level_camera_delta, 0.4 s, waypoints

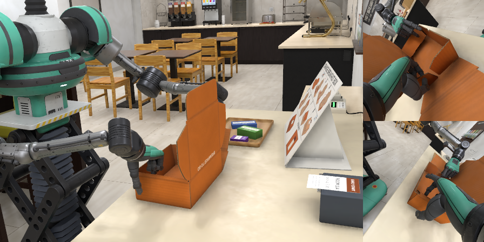R -121 439 942, 3 98 17, 36 -17 92, 80, tips 12 9 124, 34 132 108, 6 76 124, -10 43 56, -22 41 51. L 53 454 1120, 12 97 -19, 55 10 83, 0, tips 21 -37 106, 19 -51 107, 7 -45 62, -10 -43 56, -22 -42 50. Base. Camera 495, -2 28 96, 100 5 0

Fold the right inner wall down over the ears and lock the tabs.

R498501500500499500503t500500500i501505495m504502501r500500500l500500500 L501505502500500500500t501481488i504517487m500500500r500501500l500500500 B500500500
